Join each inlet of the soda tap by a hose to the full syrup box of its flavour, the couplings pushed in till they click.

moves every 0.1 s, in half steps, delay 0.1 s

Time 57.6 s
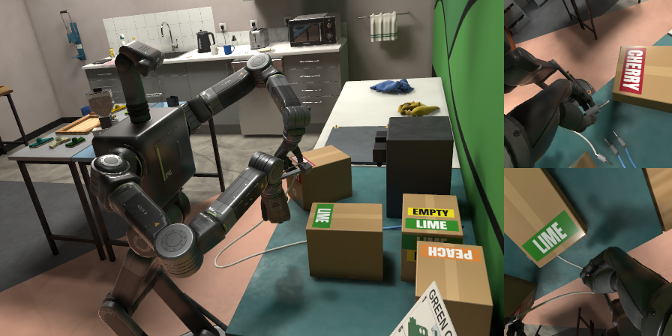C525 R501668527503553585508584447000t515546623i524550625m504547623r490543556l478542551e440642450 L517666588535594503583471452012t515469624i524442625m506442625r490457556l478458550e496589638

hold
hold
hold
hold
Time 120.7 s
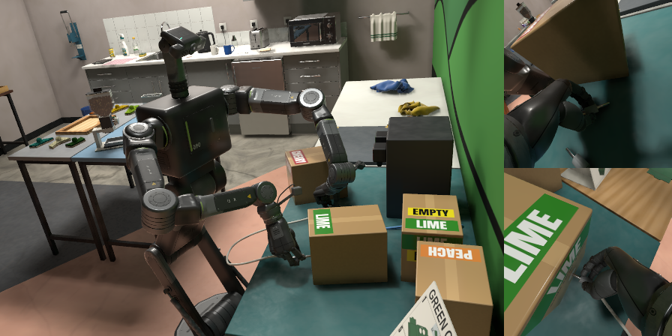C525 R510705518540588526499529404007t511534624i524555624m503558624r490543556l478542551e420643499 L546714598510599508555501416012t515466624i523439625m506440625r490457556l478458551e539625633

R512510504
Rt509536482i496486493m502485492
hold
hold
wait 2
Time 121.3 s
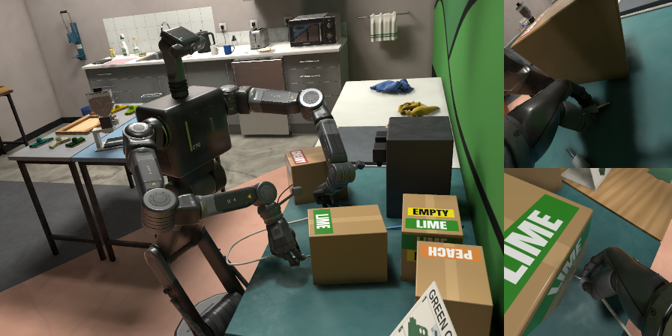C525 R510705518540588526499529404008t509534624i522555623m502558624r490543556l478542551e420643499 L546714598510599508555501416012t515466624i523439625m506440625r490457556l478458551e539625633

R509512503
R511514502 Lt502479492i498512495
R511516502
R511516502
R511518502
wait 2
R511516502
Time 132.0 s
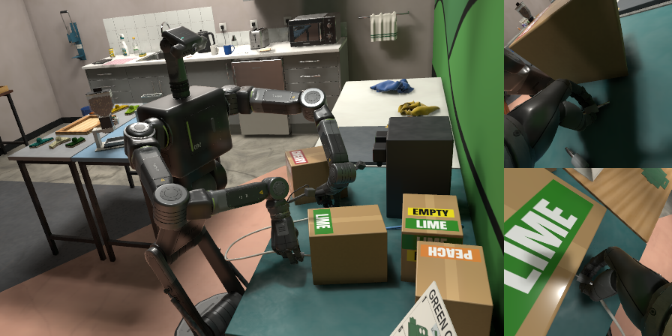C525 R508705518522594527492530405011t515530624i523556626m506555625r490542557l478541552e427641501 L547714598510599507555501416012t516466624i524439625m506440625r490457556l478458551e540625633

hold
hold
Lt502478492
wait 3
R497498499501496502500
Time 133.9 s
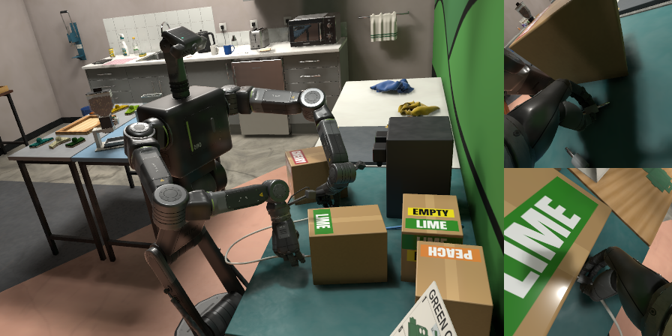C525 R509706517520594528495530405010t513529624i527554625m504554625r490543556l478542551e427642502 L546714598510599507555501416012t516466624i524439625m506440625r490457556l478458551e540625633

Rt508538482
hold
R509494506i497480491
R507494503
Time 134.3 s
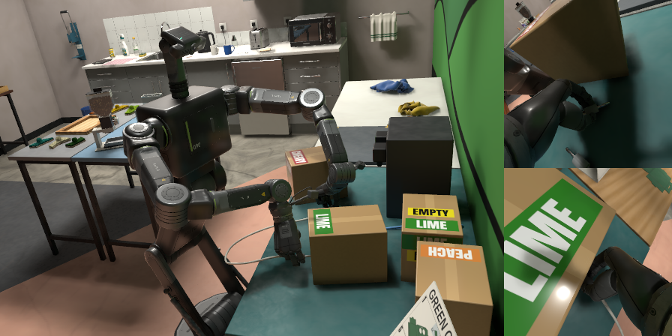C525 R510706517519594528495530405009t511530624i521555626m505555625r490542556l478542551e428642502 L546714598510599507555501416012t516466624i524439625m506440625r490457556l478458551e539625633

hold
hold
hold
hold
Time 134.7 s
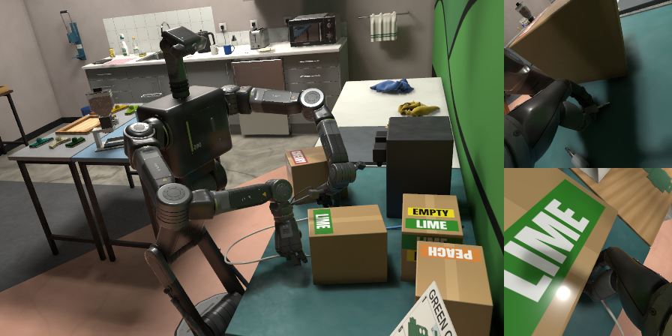C525 R510706517519594528495530405009t513530624i526555626m505554625r490543556l478542551e428642502 L546714598510599508555501416012t515466624i524439625m506440625r490457556l478458551e540625633

R505494504
R508496504t508537483i493479490
R509496506
R510496508
R510496508
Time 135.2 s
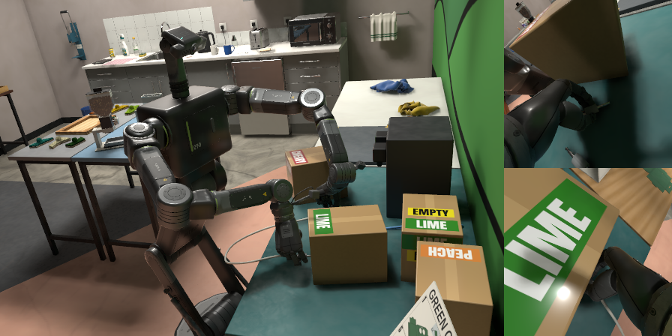C525 R511707518519594528495530405009t513531624i525555626m505554625r490543556l478542551e429642503 L546714598510599507555501416012t515466624i524439625m506440625r490457556l478458551e540625633

hold
R509494506
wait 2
Rt509536483i494478489
R512494506
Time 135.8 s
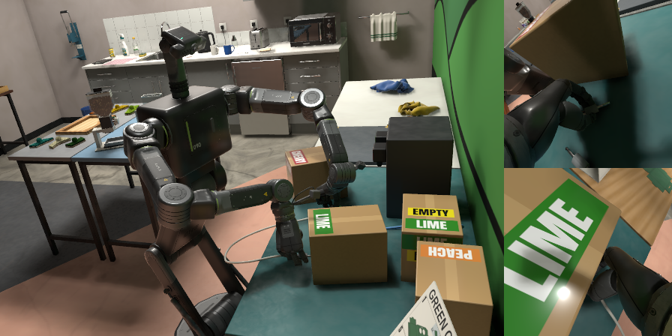C525 R511707518519594528495530405009t513531624i525555626m505554625r490542556l478542551e429642503 L546714598510599508555501416012t515466624i524439625m506440625r490457556l478458551e540625633

R515494507
R517494507
R517492507
R516490506t508532485i496478489m500486492
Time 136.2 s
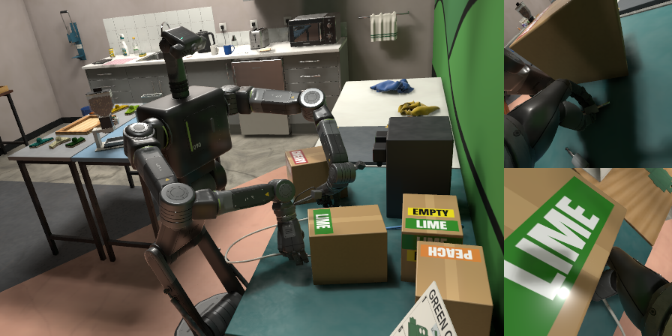C525 R512708519519594529495530405002t514536622i522554625m505550623r490543556l478542551e431642504 L546714598510599508555501416012t515466624i524439625m506440625r490457556l478458551e540625633

R516486501
R517484500t508528487i496478489m500489494
R518484502
R520482501t505530486i496483492m500490493
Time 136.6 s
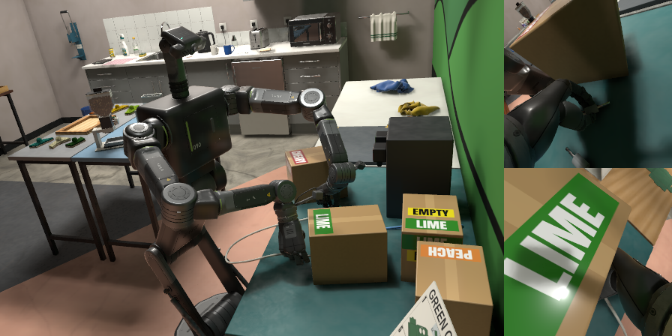C525 R513708519519594528494530405000t514537622i523553625m505548623r490543556l478542551e432643505 L546714598510599507555501416012t516466624i524439625m506440625r490457556l478458551e540625633

hold
hold
R517480500t507531485i492483493m498488494
hold
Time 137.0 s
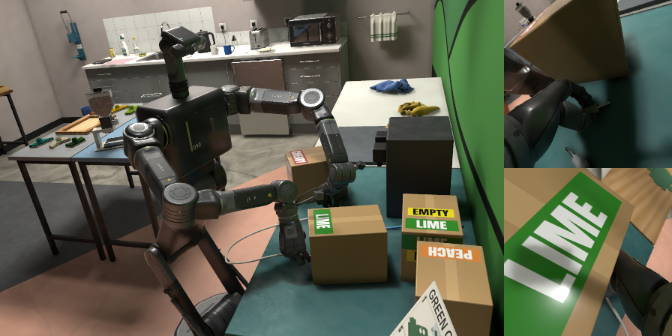C525 R513709519518594528494530405000t513538622i527551625m507547622r490543556l478542551e432643505 L546714598510599508555501416012t516466624i524439625m506440625r490457556l478458551e540625633

hold
hold
R516482501
R517484503
R519486504
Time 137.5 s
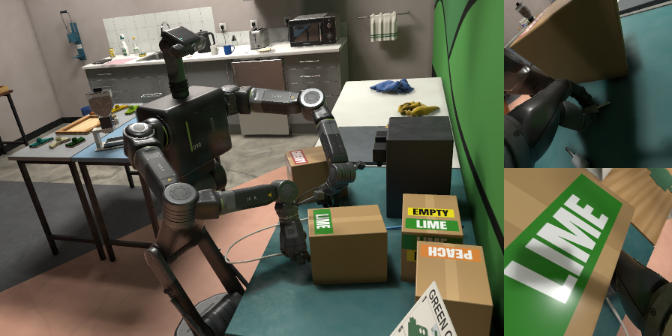C525 R514709519519594529494530405000t512538622i525551625m506546623r490543556l478542551e432643505 L546714598510599508555501416012t516466624i524439625m506440625r490457556l478458551e540625633

R521488505
hold
hold
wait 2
R520488508
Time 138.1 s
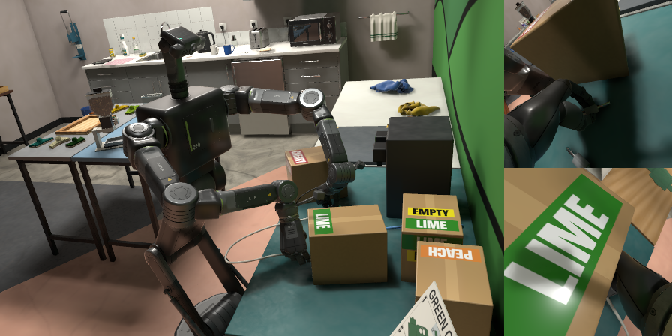C525 R514709519519594528494530405000t511537622i525550625m506546623r490543556l478542551e433643505 L546714598510599508555501416012t516466624i524439625m506440625r490457556l478458551e540625633

R521488510
hold
R521488512
hold
hold
R522488511
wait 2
R499496503
R498494504t506524489i495488494m499492494
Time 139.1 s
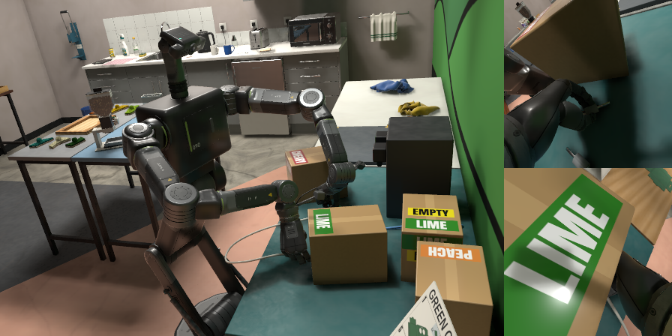C525 R514709519519594528494529405000t512538622i525550625m506546623r490543556l478542551e432644505 L546714598510599508555501416012t516466624i524439625m506440625r490457556l478458551e540625633

Rt501508497i498495498m499497498
R499492506t499499500i500499500m500501500
Rt499498500i501500500m501501500
Rt499498500i500501499m501502500
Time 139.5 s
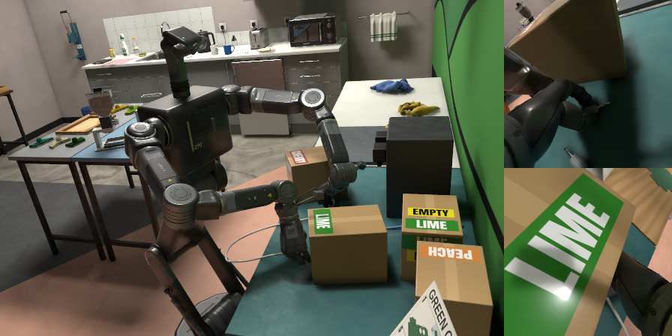C525 R514709519520594528495530405000t512537622i524552625m505547623r490543556l478542551e431644505 L547714598509599508555501416012t515466624i524439625m506440625r490457556l478458551e540625634

Rt499498500i500501499m501502500
Rt500494500i500506499m501507500r500499501l500499501
Rt501489501i501514499m501519500r500497503
Rt502491501i500515499m500521500r500498506l501498505
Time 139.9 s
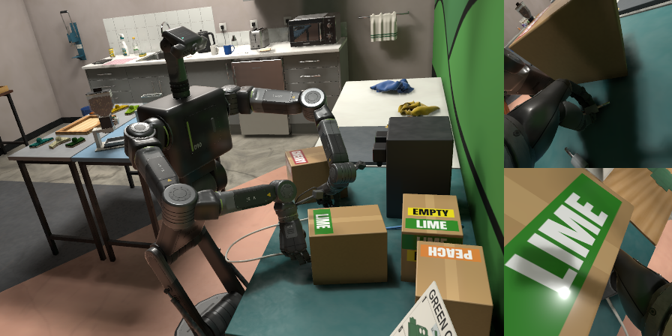C525 R514708520520594529496530405004t512534622i525556625m507551623r490542556l478542551e431643505 L547714598510599507555501416012t515466624i524439625m506440625r490457556l478458551e540625634

Rt502496502i500514500m499515501l501499503
Rt502500501i498509500m499503501l501499506
Ri498505501m500497502r500500502
Ri499501501r500500502l500499504
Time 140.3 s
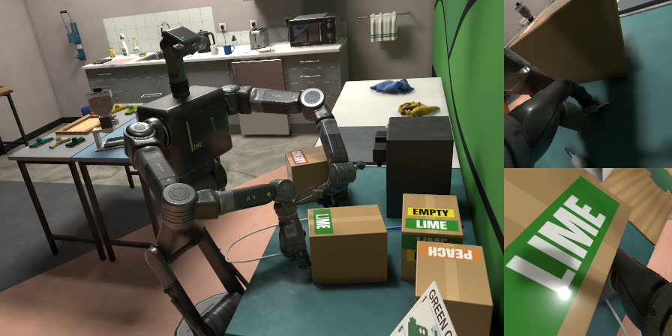C525 R514708520520594528495530405030t514526624i524572624m506570624r490540562l479540555e431643504 L547714598510599507555501416012t515466624i524439625m506440625r490457556l478458551e540625633

Ri500495501r500500502l500500502
Ri501493500r500500502
Rr500500502
hold
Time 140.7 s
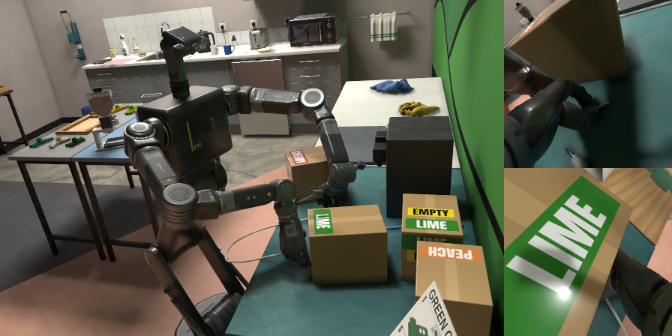C525 R514708520520594528496530405027t515526624i523569625m507567626r490540565l478539559e431643505 L547714598510599507555501416012t515466624i524439625m506440625r490457556l478458551e540625633

R497498499
hold
hold
hold
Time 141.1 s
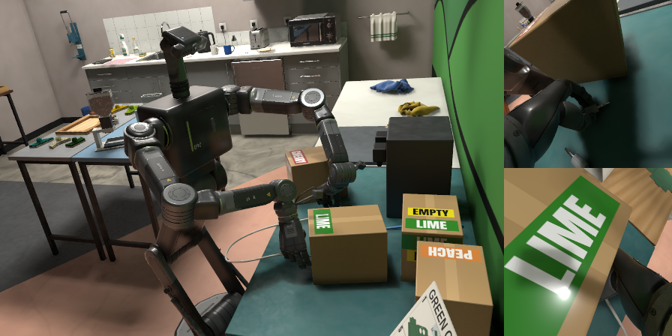C525 R514708520520594528495530405025t515526624i524567625m507567626r490540566l478539560e431643504 L547714598510599507555501416012t515466624i524439625m506440625r490457556l478458551e540625633

R491488497
R482478491
R462480495
R450490501
R462496502
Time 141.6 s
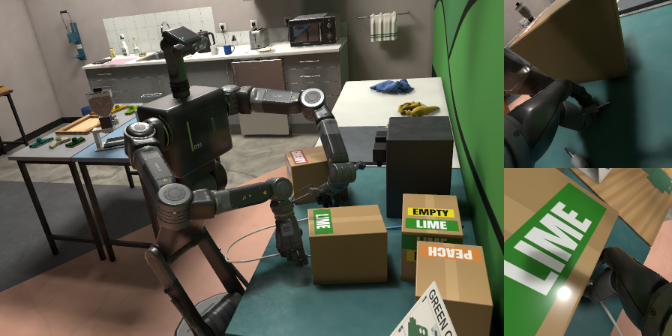C525 R510705519520594528496530405025t515526624i524567625m507567626r490540566l478539560e428642502 L547714598510599507555501416012t515466624i524439625m506440625r490457556l478458551e540625633

R484498501
hold
Rt500502500i500498500m500496499 Lt502479492i498511496
Rt500504500i500496500m500494499
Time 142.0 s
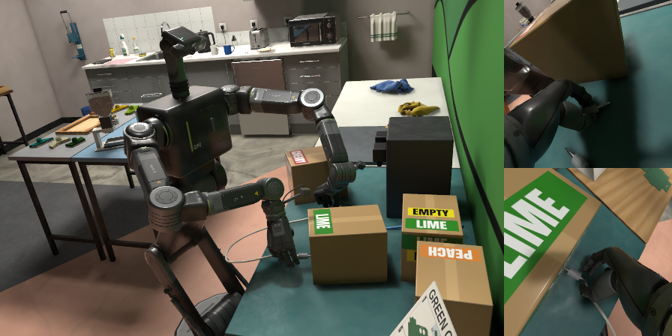C525 R505705519520594528496530405025t515526624i524567625m507567626r490540566l478539560e424642500 L546714598510599507555501416012t515466624i524439625m506440625r490457556l478458551e540625633

hold
Rt500504500i500496500m500495500
Rt500504500i500496500m500496500
Ri500496500m500496500
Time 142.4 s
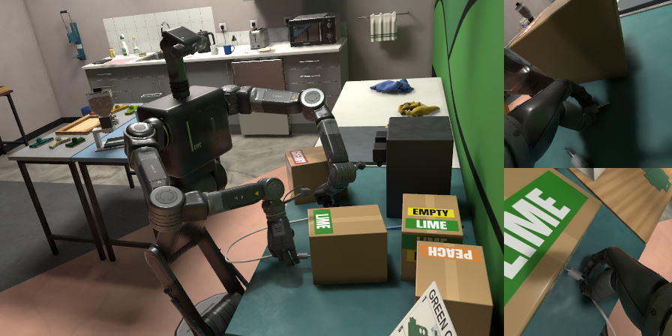C525 R505705519520594528495530405017t515530624i524563625m507561625r490540566l478539560e424642500 L547714598510599507555501416012t515466624i524439625m506440625r490457556l478458551e540625633

Rt500504500i500496500m500496500
Rt500505500i500501500m500496500
Rt500506500m500496500
Rt501507500m500495501
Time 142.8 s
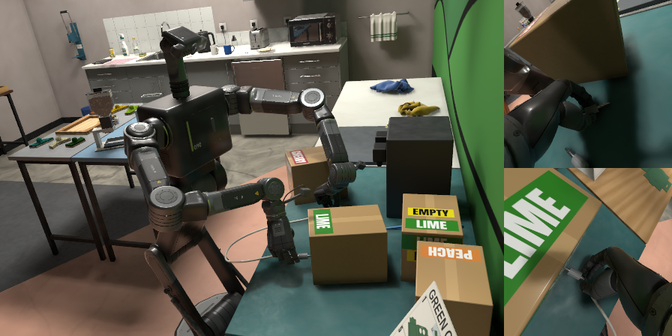C525 R505705519520594528495530405011t514532625i524560625m507556625r490540566l478539560e424642500 L547714598510599507555501416012t515466624i524439625m506440625r490457556l478458551e540625633

Rt501507499m500495500
Rt501508499m500495500
Rt501507498i499498500m499497499
Rt502514496i499495499m499494497r500500498l501500498
Rt503522493i499491498m498491495r500500497
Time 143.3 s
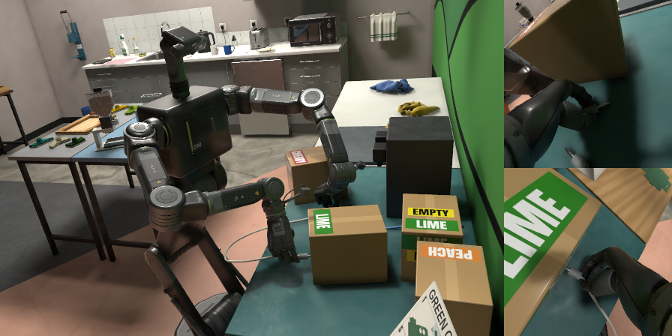C525 R505705519520594528495530405007t514534626i524562625m507551626r490540566l478539560e424642500 L547714598510599507555501416012t515466624i524439625m506440625r490457556l478458551e540625633

Rt503523492i499491497m499490495l501500497
Rr500500497
R501500502t503522492r500500497l500500498
R507498503l500500498
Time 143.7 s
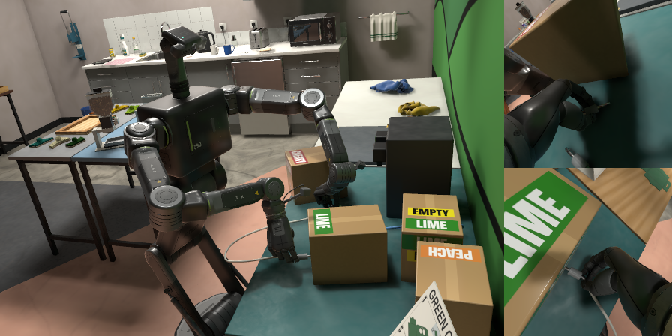C525 R505705519520594528495530405004t514536625i524559625m507551626r490540563l479540557e424642500 L546714598510599507555501416012t515466624i524439625m506440625r490457556l478458551e540625633

R512496504r500500497l500500498
R516496506l500501498
R517496507r500501497l500501498
R517494507l500501498
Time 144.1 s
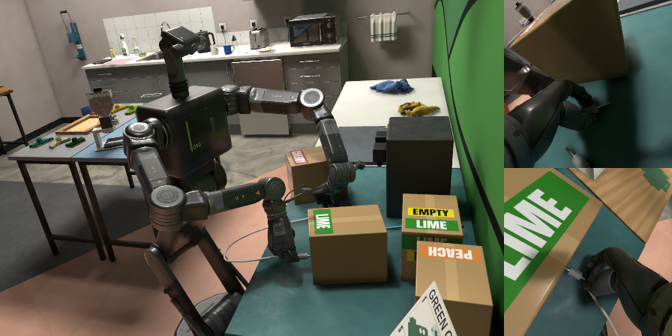C525 R505705519519594528495530405004t514536625i523558625m507551626r490540559l479540554e425642501 L546714598510599507555501416012t515466624i524439625m506440625r490457556l478458551e540625633

R519494506l500501498
R521496505r500501499l500501498
R521496505
R523494506r500501499
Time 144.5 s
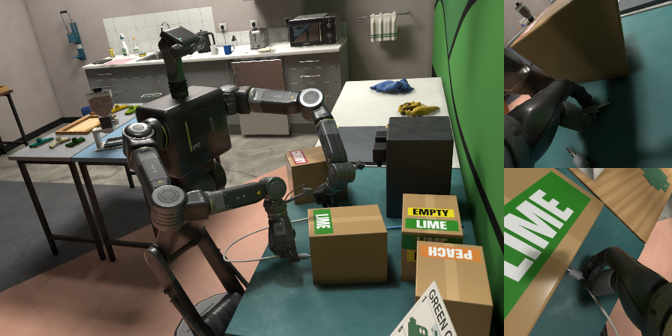C525 R506705519519594528494530405004t514536625i523558625m507551626r490541557l478541552e426642502 L546714598510599507555501416012t515466624i524439625m506440625r490457556l478458551e539625633

Rr499501499
hold
R515496504r499502499
hold
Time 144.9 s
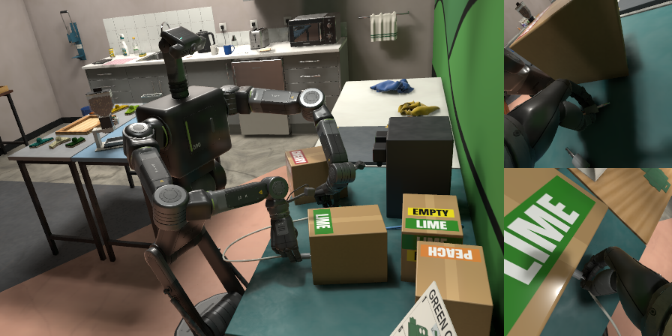C525 R508705519519594528494530405004t514536625i523559625m507551626r490542556l478542551e427642502 L546714598510599507555501416012t515466624i524439625m506440625r490457556l478458551e540625633

hold
R512496506
hold
R501498502500500500500
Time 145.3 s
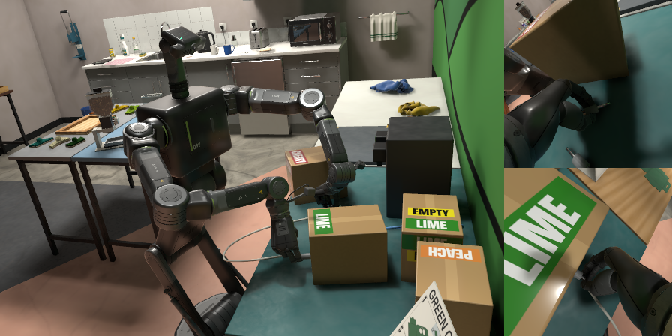C525 R508705519519594528494530405004t514536625i523559625m507551626r489543556l478542551e427642502 L546714598510599508555501416012t515466624i524439625m506440625r490457556l478458551e540625633

R502496503
R503496505499498498500
R501494504499496496500
R496494505
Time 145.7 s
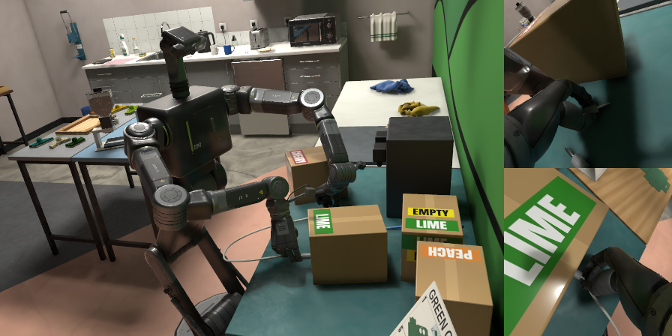C525 R508705519519594528495529405004t515536625i523559625m507551626r489543556l478542551e427642502 L547714598510599508555501416012t515466624i524439625m506440625r490457556l478458551e540625633

hold
hold
R498498504500500500500
hold
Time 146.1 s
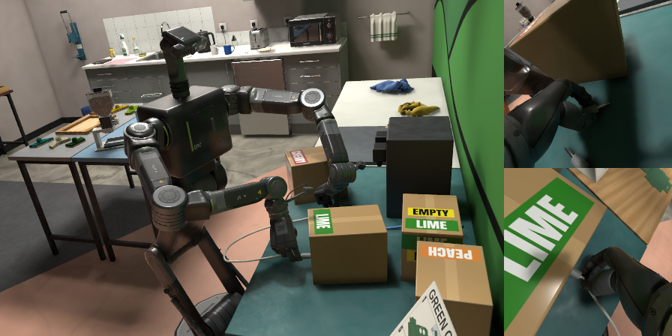C525 R507704519520594528496530405004t515536625i524559625m507551626r489543556l478542551e425642501 L547714598510599508555501416012t515466624i524439625m506440625r490457556l478458551e540625633

hold
hold
R497498502
R495496503
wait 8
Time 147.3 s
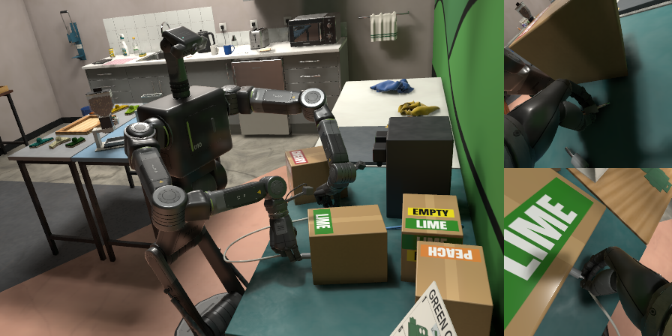C525 R507704519520594528495530405004t515536625i524559625m507551626r489543556l478542551e425642501 L547714598510599507555501416012t515466624i524439625m506440625r490457556l478458551e540625633

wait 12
Lt504478492m499511495
hold
hold
hold
hold
hold
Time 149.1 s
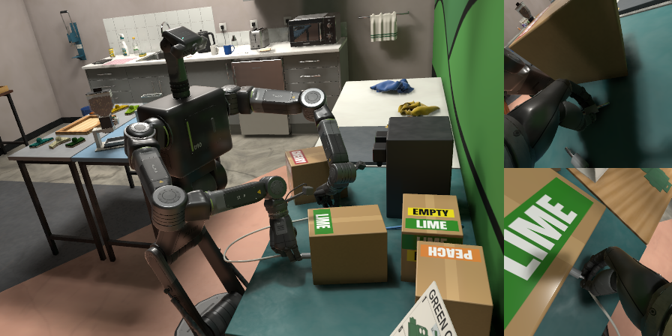C525 R507704519520594528495530405004t515536625i524559625m507551626r489543556l478542551e425642501 L547714598510599507555501416012t515466624i524439625m505440625r490457556l478458551e540625633

hold
hold
hold
hold
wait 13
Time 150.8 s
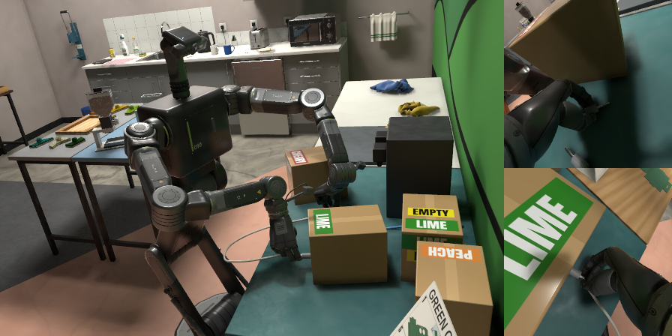C525 R507704519520594528495530405004t515536625i524559625m507551626r489543556l478542551e425642501 L547714598510599507555501416012t515466624i524439625m505440625r490457556l478458551e540625633

hold
hold
hold
Lt502479492m500510495
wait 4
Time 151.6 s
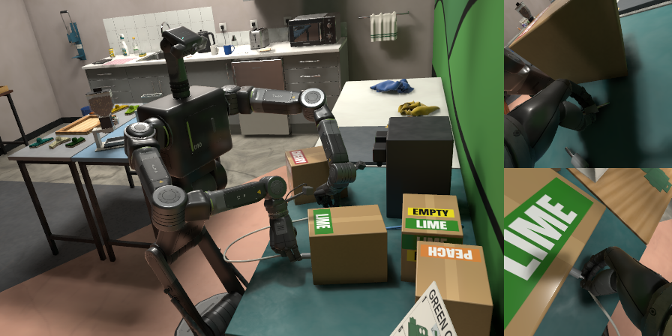C525 R507704519520594528495530405004t515536625i524559625m507551626r489543556l478542551e425642501 L547714598510599507555501416012t515466624i524439625m506440625r490457556l478458551e540625633

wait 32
R498498501
hold
hold
hold
hold
hold
hold
hold
hold
Rt502521492m498491495
Rt501511495i499499499m499499497r500499502l501499502
Rt500496498i500507500m500512499r500499505l501499503
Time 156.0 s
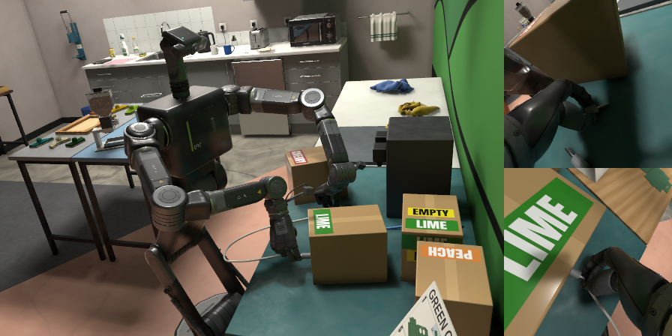C525 R507704519520594528495530405004t515536625i524559625m507551626r489543556l478542551e425642501 L547714598510599507555501416012t515466624i524439625m506440625r490457556l478458551e540625633

Rt500487499i500511501m500519500r501498509l500499505
Rt500485500i500510501m500518501r500498507l500499504
Rt500489500m500510500
Rt500496500i500502500m500503500r500500502l500500502
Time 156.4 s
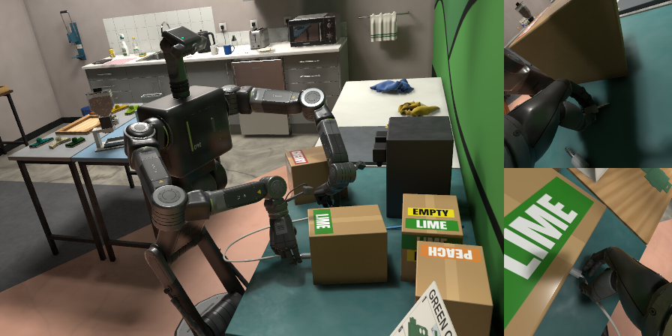C525 R507704519520594528496530405027t515527624i524569625m506568625r490541564l478540556e425642501 L547714598510599507555501416012t515467624i524439625m506440625r490457556l478458551e540625633

Rr500500502
R497492499r500500501l500500502 L499492503
R491474494t500501500m500499500 L504470502496502498500
R485450489 L512448504492504496500
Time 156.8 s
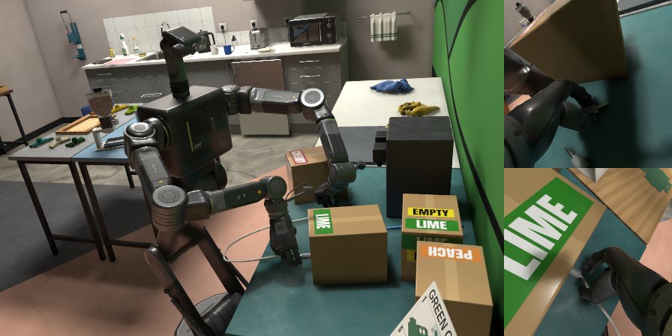C525 R507704519520594528496530405033t515522624i524571625m507571625r490541566l478540558e425642501 L547714598510599507555501416012t515467624i524439625m506440625r490457556l478458551e540625634

R480426485 L525432507485508493500
R478410482l501499501 L535428512480510492500
R475402481e476450480 L542428512474512491500t503478492i498511496
R475398481e478448482 L545430513474514491500
